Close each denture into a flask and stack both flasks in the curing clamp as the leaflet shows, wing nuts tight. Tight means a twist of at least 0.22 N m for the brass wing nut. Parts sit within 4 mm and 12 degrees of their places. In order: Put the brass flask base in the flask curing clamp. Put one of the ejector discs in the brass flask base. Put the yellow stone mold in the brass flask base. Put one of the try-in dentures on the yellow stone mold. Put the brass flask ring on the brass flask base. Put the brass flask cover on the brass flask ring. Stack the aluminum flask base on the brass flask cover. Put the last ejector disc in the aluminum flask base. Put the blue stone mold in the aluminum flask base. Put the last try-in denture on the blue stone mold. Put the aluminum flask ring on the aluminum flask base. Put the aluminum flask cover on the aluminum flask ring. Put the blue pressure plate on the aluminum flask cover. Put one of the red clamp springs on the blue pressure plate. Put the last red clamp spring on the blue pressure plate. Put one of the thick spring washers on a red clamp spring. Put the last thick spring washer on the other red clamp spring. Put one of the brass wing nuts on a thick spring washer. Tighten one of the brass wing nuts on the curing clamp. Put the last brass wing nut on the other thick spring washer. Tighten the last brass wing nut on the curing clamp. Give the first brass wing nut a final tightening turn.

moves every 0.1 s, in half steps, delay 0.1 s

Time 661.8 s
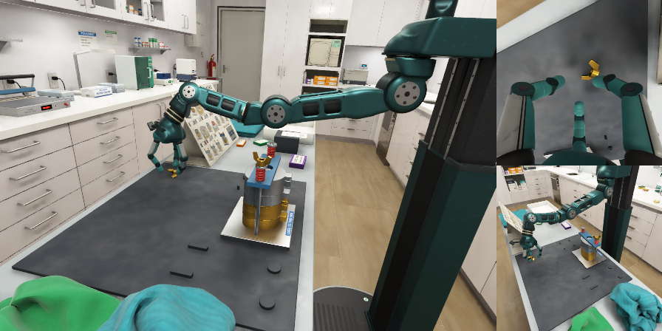C523 R439590454500600500590500543051t500465652i529517653m471517653e520540454

hold
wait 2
R500508500
R500516500
R500518500
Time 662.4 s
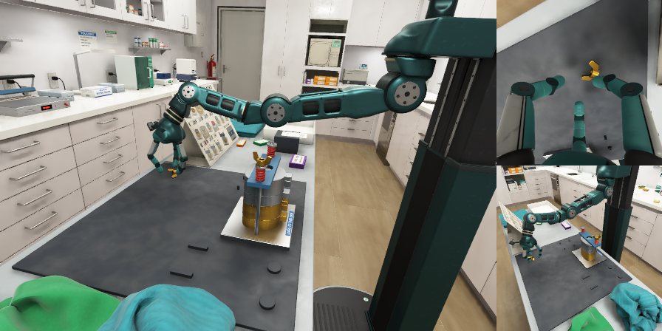C523 R439590454500600500590500543051t500465652i529517653m471517653e520539454

R498514501
R500510500
R501510502
R501510502i501501500
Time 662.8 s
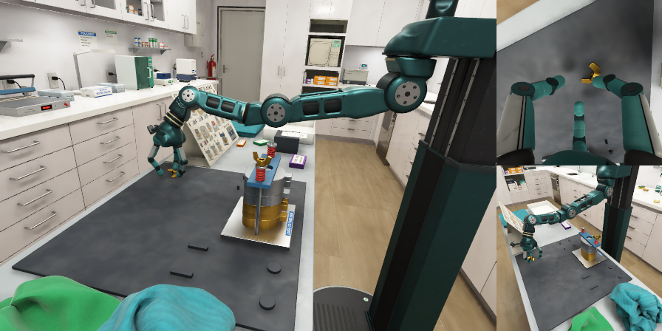C523 R439593455500600500590500543051t500465652i529516652m471517653e520540454

R504508502i502501501
R507508502
R508508504i503502501
R509508505
